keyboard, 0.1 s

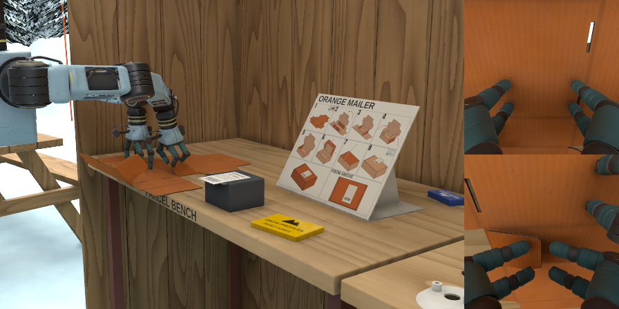R -187 408 1794, 13 98 16, -57 -6 82, 21, tips 18 -21 112, 19 16 109, -19 16 109, -19 -16 109. L -314 413 1839, 0 100 0, -57 -1 82, 81, tips 18 48 131, 19 -50 131, -19 -49 131, -19 48 131. Base. Camera 1289, 0 20 98, 100 0 0

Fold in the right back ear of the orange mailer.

R> f2 w1 x1 thumb 0 2 0 L> x15
